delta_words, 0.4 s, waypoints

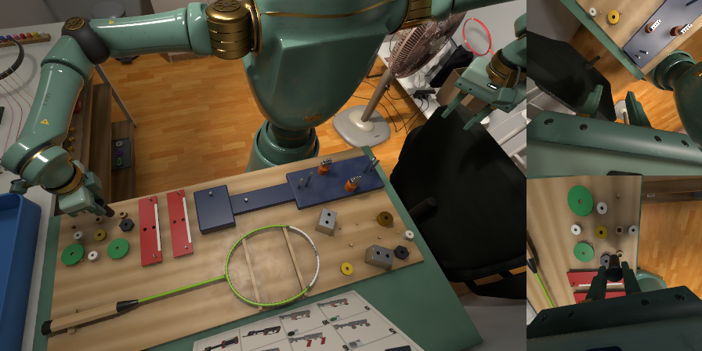R -392 602 246, -1 100 0, -44 0 90, 26. L 463 431 402, 1 100 0, -72 0 69, 42. Base. Camera 733, 3 87 49, 100 -3 0

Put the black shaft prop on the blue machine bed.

R right 149 up 9 away 24 tipright 1 close 26 L tipaway 0 B500500500
